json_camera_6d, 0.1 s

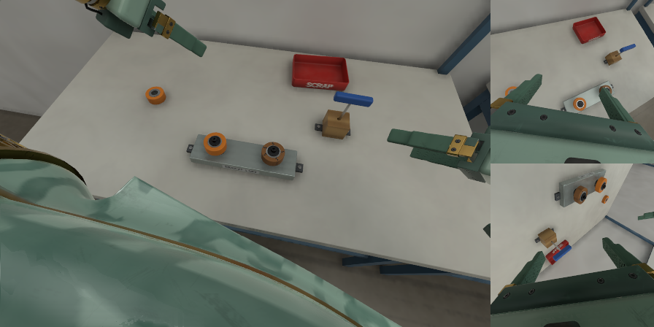R 280 -30 356, -54 -30 78, -78 -18 -61, 110. L -120 -229 370, 48 -1 87, 69 62 -37, 110. Base. Camera 1348, 0 -47 -88
{"right": {"position": [0.280, -0.030, 0.356], "rotation": [-0.324, 0.936, 0.136, -0.775, -0.180, -0.606], "gripper": 0.110}, "left": {"position": [-0.120, -0.229, 0.370], "rotation": [0.535, -0.787, -0.308, 0.693, 0.617, -0.374], "gripper": 0.110}, "base": [0.000, 0.000, 0.000]}

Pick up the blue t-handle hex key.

{"right": {"position": [0.279, -0.054, 0.375], "rotation": [-0.479, 0.874, -0.083, -0.738, -0.452, -0.501], "gripper": 0.110}, "left": {"position": [-0.120, -0.229, 0.370], "rotation": [0.534, -0.787, -0.308, 0.692, 0.617, -0.375], "gripper": 0.110}, "base": [0.000, 0.000, 0.000]}
